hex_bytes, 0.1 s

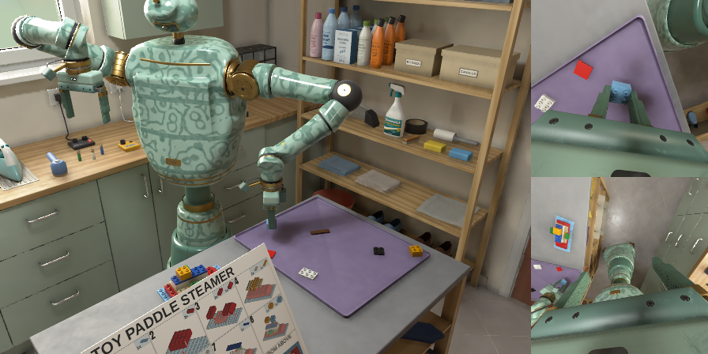R -487 393 1151, 0 100 0, -94 0 35, 110. L 12 762 1191, 0 100 0, 2 0 100, 31. Base. Camera 838, 0 45 89, 100 1 0

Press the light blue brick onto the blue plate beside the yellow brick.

8008008008008008000008F571A7B981081B746D01800800800
